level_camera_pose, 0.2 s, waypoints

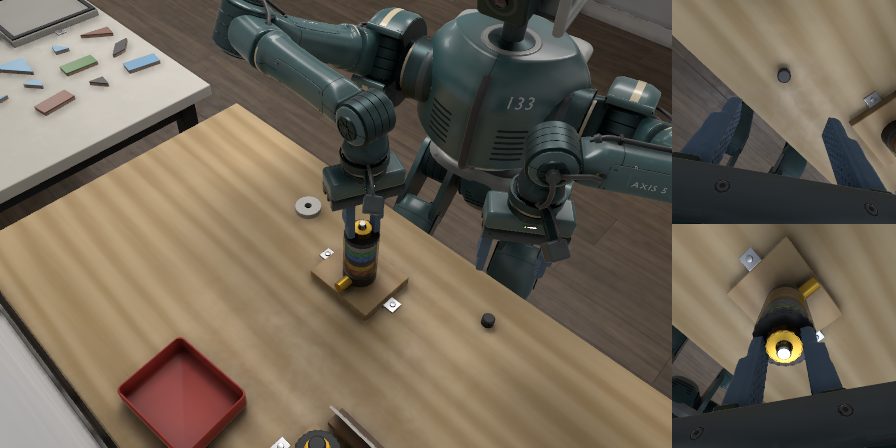R 46 677 607, 2 100 0, -95 2 -31, 30. L 255 661 520, -1 100 0, -99 -1 16, 72. Base. Camera 1639, 1 74 67, 100 -1 0
R511669402502600500405502469030 L564665380499600500401499516072 B500500500

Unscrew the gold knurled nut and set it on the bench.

R511669402501600500432501427000 L564665380500600500401499516072
